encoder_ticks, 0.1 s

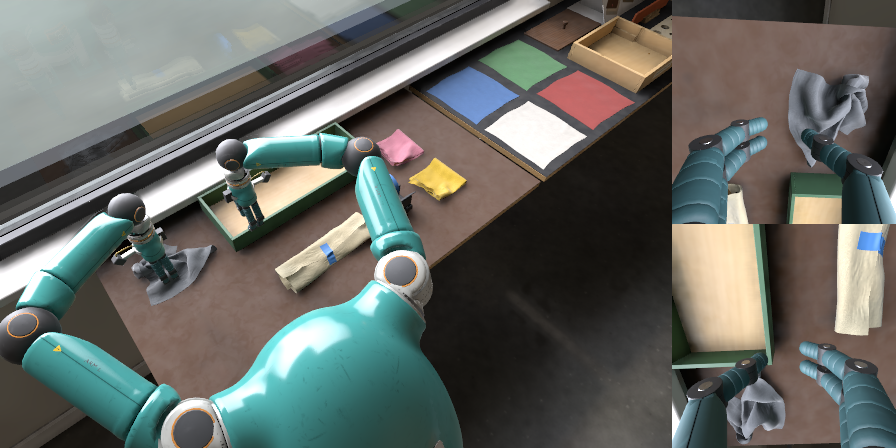R joints 114 55 -71 90 -84 94 60, 555 -125 145, 0 1 -100, -100 -1 0, 34, tips 0 -26 146, 12 25 147, -12 25 147. L joints 126 57 -89 90 -74 83 58, 553 124 143, 0 -1 -100, 100 0 0, 37, tips 0 28 146, 12 -26 147, -12 -26 147. Torso joints 376. Base. Camera -199 145 1119, 48 -36 -80, -62 -79 -2
3340,2678,1246,3069,1091,3120,2727,34,0,-26,146,12,25,147,-12,25,147,3477,2700,1030,3074,1206,2993,2709,37,0,28,146,12,-26,147,-12,-26,147,376,0,0,2048

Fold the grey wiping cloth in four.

3339,2678,1246,3067,1091,3119,2724,34,0,-27,146,12,25,147,-12,25,147,3477,2698,1030,3071,1206,2994,2709,37,0,27,146,12,-26,147,-12,-26,147,376,-1,23,2048
